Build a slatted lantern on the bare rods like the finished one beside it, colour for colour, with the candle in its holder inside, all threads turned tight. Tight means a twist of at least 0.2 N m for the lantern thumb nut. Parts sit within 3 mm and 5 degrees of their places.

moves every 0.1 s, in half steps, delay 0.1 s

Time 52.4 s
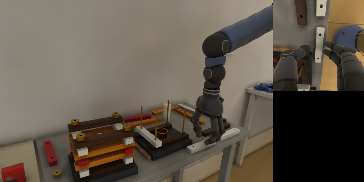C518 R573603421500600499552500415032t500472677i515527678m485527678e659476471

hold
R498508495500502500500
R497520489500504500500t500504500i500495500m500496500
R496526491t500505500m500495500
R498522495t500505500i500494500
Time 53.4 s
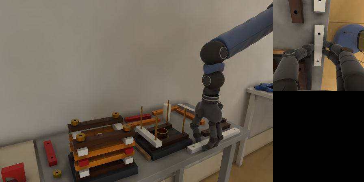C518 R572608420500600500551500414021t500478676i515521678m485521678e655479472

Rt500521491m500484494
R499488497t500520492i500483494
R501472498t500521492m500483494e509484496
R501446498i500482493
R499418497500502500500
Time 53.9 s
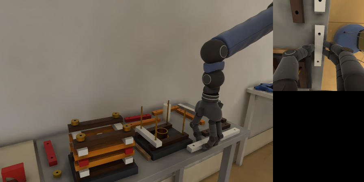C518 R572605420500600500551500414020t500478676i515521678m485521678e657475472

R496400498500506500500e527456487
R496390500501508498500t500520492i500483494e525446486
R493386501501512498500e523446485
R492386503500516500500t500519492i500484494m500485495e527450482
R485402508500530500500e519454485
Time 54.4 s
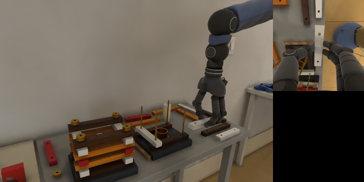C518 R572580421499600500545500411020t500478676i515521678m485521678e662464469

R476430517499552497500e500464491
R466458523499566497500e482456491
R463480524500570500500e480462492
R465490525500572500500e481484497
R467496524500572500500e480502503
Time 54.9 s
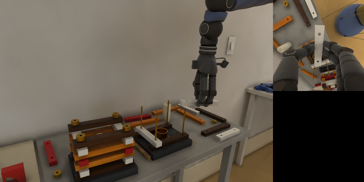C518 R565564426500600500499500400020t500478676i515521678m485521678e661451465

R467496524502570501500e479506505
R466496523502570501500e479504505
R466498523500570500500e480502503
R468496522500568500500e479504502
R475496518500558500500e487508504
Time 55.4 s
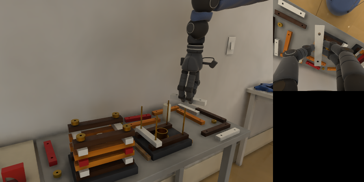C518 R555564433501600500437501423020t500478676i515521678m485521678e653451466

R481496510502542501500e492504503
R488498505502524501500
hold
hold
hold
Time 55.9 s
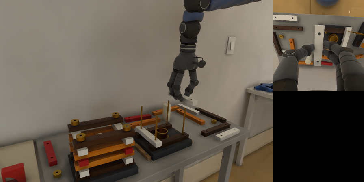C518 R551564437501600500414501448020t500478676i515521678m485521678e650451466

hold
R489500490
R479504485
R473508482
R476510481
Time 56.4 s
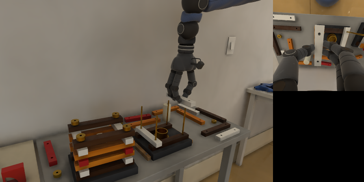C518 R548565435501600501415501448020t500478676i515521678m485521678e647451467

R486512488
R497512494
R501518498
R501526498499500502500e502516505
R501538498498500504500e510522507
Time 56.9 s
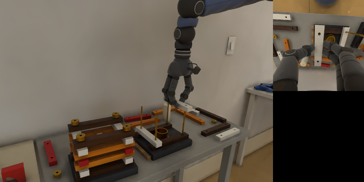C518 R546570434501600501415501448020t500478676i515521678m485521678e642452467

R501548498497500505500
R503564499497500505500
R501574498
R501574498e488542510
R499566497t500514495i500488496m500488496e485538508
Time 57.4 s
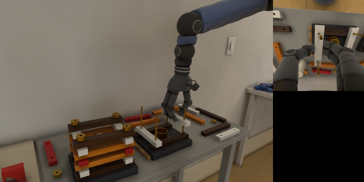C518 R546587434498600498415497448020t500478676i515521678m485521678e642461470

R500548496t500505499i500496499m500496499e490532506
R502530496t500499500i500501500m500501500e498522504
R501512498t500498500i500502500m500502500
Rt500497500i500503500m500503500
Rt500497500i500504500m500504500
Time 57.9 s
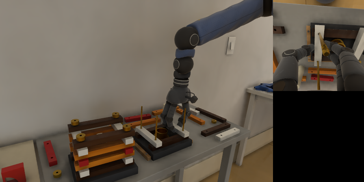C518 R546597434497600498415497448025t500476676i515523678m485524678e639467471

hold
Rt500498500i500503500m500502500
R501494498t500498500
R501482498
R499466497
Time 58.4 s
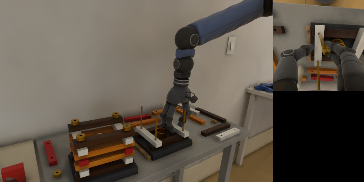C518 R546597434497600498415497448032t500473677i515527678m485527678e639467471

R496442500500494500500
R491420504501488498500e509460491
R486406509501482498500e508452488
R481402515501476498500e511448488
R476408521501468498500e500454487
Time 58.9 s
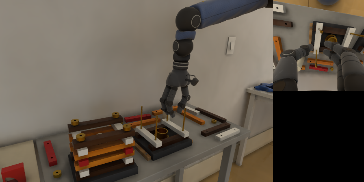C518 R543575436498600498422497437032t500472677i515527678m485527678e642456469

R469420529501458498500e490460488
R459456535501446498500e475474492
R454496541503440499500e459492497
R453536543503438499500e447512502
R454562541503436499500e445522506
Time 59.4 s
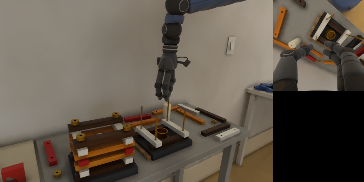C518 R533567446499600498457498410032t500472677i515527678m485527678e637449466

R454576541502438501500e445528506
R457578541504440502500
R457580539504440502500
R457578539504442502500e451552508
R458574537504444502500e459562510
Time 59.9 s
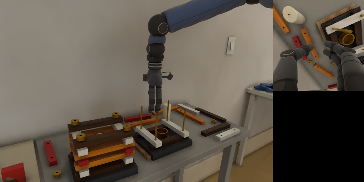C518 R520590459501600498519498402032t500472677i515527678m485527678e618458468

R465568534504450502500
R472552524504462502500
R481532515503476504500
R493514505503488504500
hold
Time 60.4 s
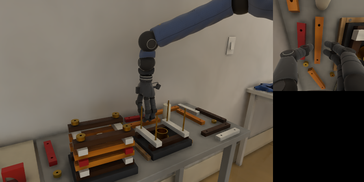C518 R513602465500600500548500412032t500472677i515527678m485527678e610466468

hold
R497510496500502500500
R497524496t500504500i500495500m500496500
R499528497500502500500t500505500i500494500m500495500
R501522498t500505500
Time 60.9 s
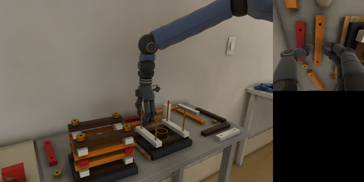C518 R513606465500600500548500412029t500474677i515525678m485525678e609468468

R501510498t500505500i500495500m500495500
Rt500504499i500496499m500497499
Rt500514495i500489496m500490497
Rt500522490i500482493m500483493
R500496496t500520491i500484494m500485494
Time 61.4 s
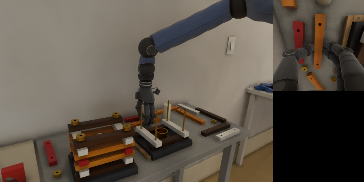C518 R513609465500600500547500412021t500478676i515521678m485522678e609470469

R500482496t500519492i500484494m500484494
R502462492
R507436479i500483494e513466496
R511420465500498500500e519454494
R512408455502496501500
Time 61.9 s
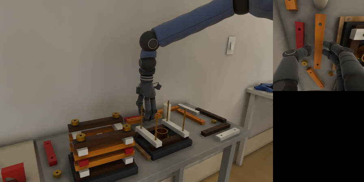C518 R514599462499600500547500412020t500478676i515521678m485521678e611466468

R516406447501496498500
R518406444501496498500
R518406444500496500500e522452489
R517410446498496499500e520452488
R515418449499496497500e517458489
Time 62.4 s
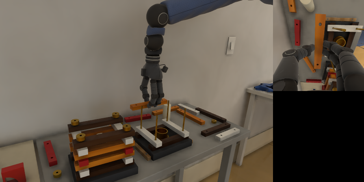C518 R518575449498600501550502414020t500478676i515521678m485521678e619452466

R513442457499496497500e509474491
R508466468e505486496
R503484481
hold
hold
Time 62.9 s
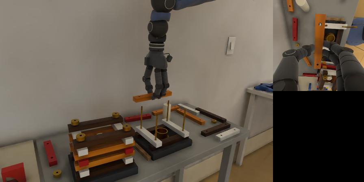C518 R521564441499600501552501415020t500478676i515521678m485521678e621444464

hold
R508500484
R514506473
R515510472
R511512479
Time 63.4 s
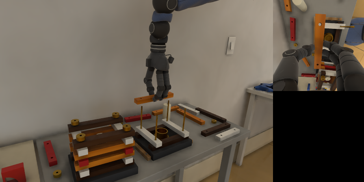C518 R523566437499600501552501415020t500478676i515521678m485521678e622445464

R506514488
R503518495
R502524496
R501534498
R499550497496500498500e488532510
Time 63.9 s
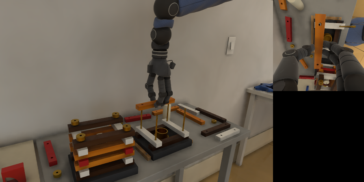C518 R524571436500600501552501415020t500478676i515521678m485521678e621448465

R498564499495500497500e482536509
R498572499496500498500e481542510
R499572497t500514495i500488496m500488496e483548511
R501554498t500505499i500496499m500496499e489536508
R501532498t500499500i500501500m500501500
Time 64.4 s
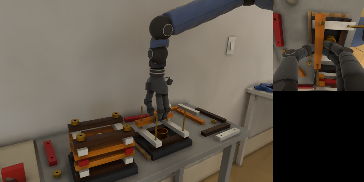C518 R523590436502600498552497415020t500478676i515521678m485521678e616457467

R500512496t500498500i500502500m500502500
Rt500497500i500503500m500503500
Rt500497500i500504500m500504500
R501498498
Rt500498500i500503500
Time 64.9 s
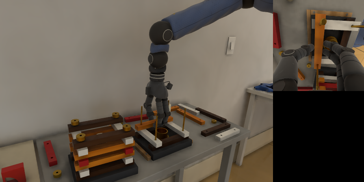C518 R523593436501600498552498415029t500474677i515525678m485526678e615460468

R501494498
R499482497t500499500
R497464496500498500500t500499500
R490440497
R481420497500496500500e497460487
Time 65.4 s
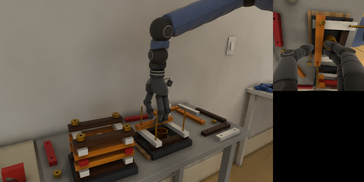C518 R523586436501600498553498415032t500472677i515527678m485527678e617456467

R470406498500494500500e491448482
R461406498500492500500e481450479
R443426497500488500500
R425450497503484499500
R411482497503480499500
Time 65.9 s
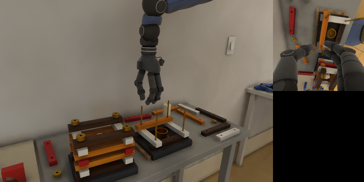C518 R509566436501600498561498421032t500472677i515527678m485527678e608444461

R404508498502480501500
R411538499502482501500
R421558500501484503500e419534483
R428572499501484503500e425540484
R433576499503486504500
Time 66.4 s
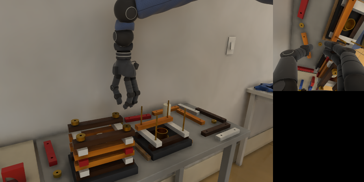C518 R488575437501600498572498431032t500472677i515527678m485527678e589448456

R436580498503486504500
R437578499503486504500
R439574500503488504500
R445566498503488504500
R460550499501490503500
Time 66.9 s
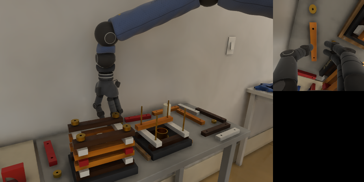C518 R470596437501600499581499441032t500472677i515527678m485527678e569461451

R476532499
R489514499502498501500
hold
hold
hold
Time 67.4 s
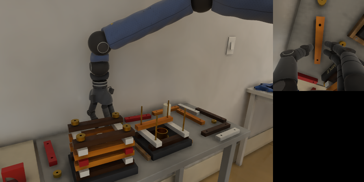C518 R465602438500600500583500445032t500472677i515527678m485527678e562467448

R499512497e492512498
R499524497500502500500t500504500i500495500m500496500e490516497
R499528497t500505500i500494500m500495500
R499522497t500505500
R500512496t500505500i500495500m500495500
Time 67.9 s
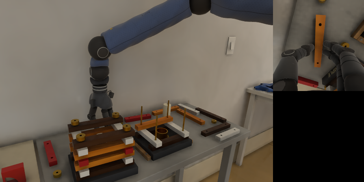C518 R465608438500600500583500444024t500476677i515523679m485523678e561469448

Rt500504498i500496498m500497499
Rt500514495i500489496m500490497
Rt500522490i500483493m500484494
R501496498t500521491
R504482497i500482494m500483494
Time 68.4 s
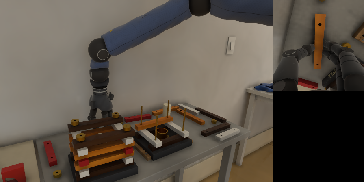C518 R465609437500600500583500444020t500478676i515521678m485521678e561470448

R509466496502502501500t500520492
R524444492502504501500
R539428489500506500500
R550416485500510500500
R556414484500510500500e556450518
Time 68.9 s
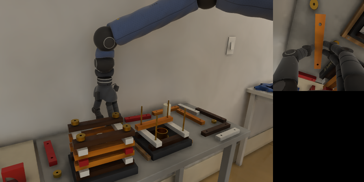C518 R471596436499600500581501441020t500478676i515521678m485521678e568463451

R558414483498510499500e558446514
R558412483498510499500t500519492i500484494m500484494
R558412483499510497500
R561414482499510497500
R569426479499512497500
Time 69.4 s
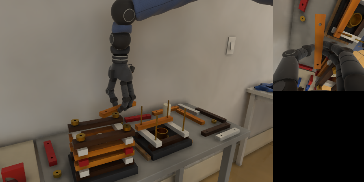C518 R487573432499600501574501433020t500478676i515521678m485521678e585448455

R579440478499514497500e571470514
R592464475498516499500e577480517
R599484474498518499500
R601498474499518497500
R600504473499518497500
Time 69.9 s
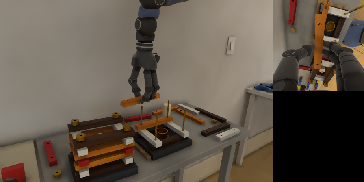C518 R511563426498600501564502423020t500478676i515521678m485521678e606441459

R593504472501516498500e570510518
R585502474501514498500e565506513
R562500480499512497500e549508510
R540502487498508499500e535510507
R520500492
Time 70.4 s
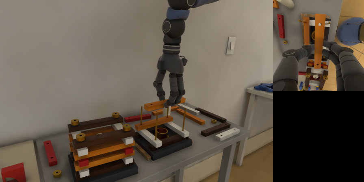C518 R532564420498600501553502415020t500478676i515521678m485521678e624443463

R507498495499502497500
hold
hold
R507502486
R515506476
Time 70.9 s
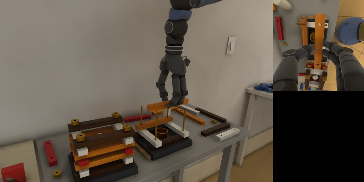C518 R534565419499600501552501415020t500478676i515521678m485521678e626443464

R516510474
R511512479
R505514487
R501516494
R502524496
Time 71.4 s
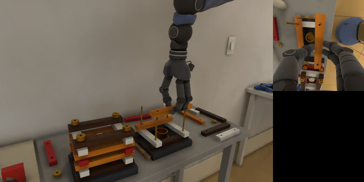C518 R537568415499600501552501415020t500478676i515521678m485521678e625445464

R501534498498500499500
R498550499496500498500e490532511
R498564499495500497500e486538511
R498572499
R501570498t500514495i500487496m500488496
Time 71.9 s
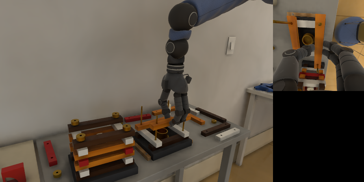C518 R537582415501600498552497415020t500478676i515521678m485521678e621452466

R501552498t500505499i500496499m500496499
R501532498t500499500i500501500m500501500
R499514497t500498500i500502500m500502500
R500502496500500500500t500497500i500503500m500503500
Rt500497500i500504500m500504500
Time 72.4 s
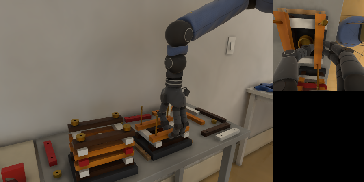C518 R537593415501600498552497415025t500476676i515523678m485523678e618461468

Rm500503500
Ri500503500
R501494498t500499500m500501500
R499480497t500498500
R497464496e511478497
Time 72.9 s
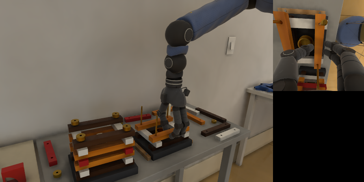C518 R537592415501600498552497415031t500473676i515527679m485526678e618461468

R489438494500504500500e511464492
R480418494500508500500e508456488
R467406494500512500500e499450484
R454408492500518500500e485452481
R434426488500526500500e459464479
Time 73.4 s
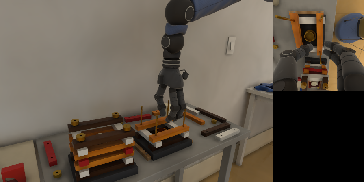C518 R531573415500600498546498411033t500472676i515527679m485527678e619450465

R415450486501534498500e434478479
R402474485501538498500e419490478
R396486484500540500500e413502477
R396492484502542501500e414510478
R398494484501542503500e416512475
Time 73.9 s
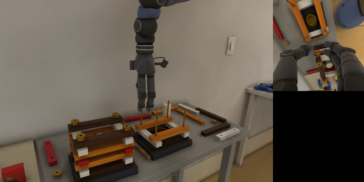C518 R506564412501600498513497401033t500472676i515527679m485527678e601443459

R398496484501542503500e416510470
R397498485502542501500
R396498484502540501500
R396498484501540503500e417502455
R396498484501542503500e417486443
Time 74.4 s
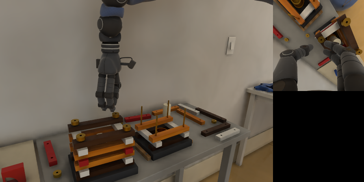C518 R478563408501600498474498403033t500472676i515527679m485527678e576446450

R396494484502542501500e415498443
R396496484502540501500e417520448
R397504485502540501500e418532449
R408528486504536502500
R421556488504532502500
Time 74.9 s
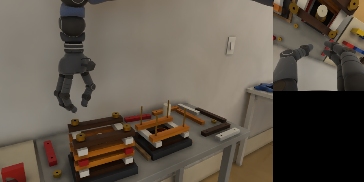C518 R449564405500600499439499420033t500472676i515527679m485527678e553447434

R431574489501528503500
R437582492501526503500
R439584491502524501500e440576460
R440584489502524501500e441574454
R448584491504520502500e450574458
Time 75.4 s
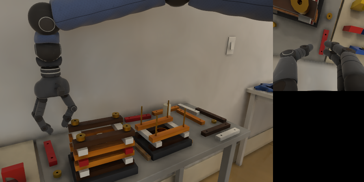C518 R430585403501600499421500439033t500472676i515527679m485527678e534465423

R463580494503516504500e462570469
R479562498501510503500
R493542501
R500520500
R501504498
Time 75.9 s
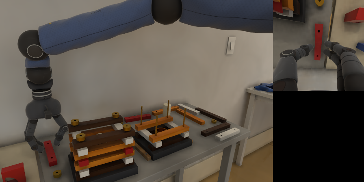C518 R423602402500600500415500448033t500472676i515527679m485527678e525479416

hold
hold
R501512498
R503524499t500504500i500495499m500496500
R503528499i500494499m500495500
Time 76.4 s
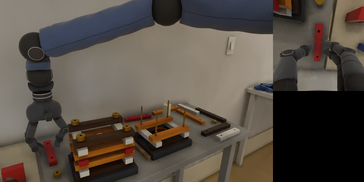C518 R423604402500600500415500447033t500472676i515527679m485527678e525480416

R500522500t500504500m500495500
R501512498t500504500i500495500m500495500
Rt500501500i500496500m500496500
Rt500510496i500493497m500492497
Rt500521491i500485494m500485494
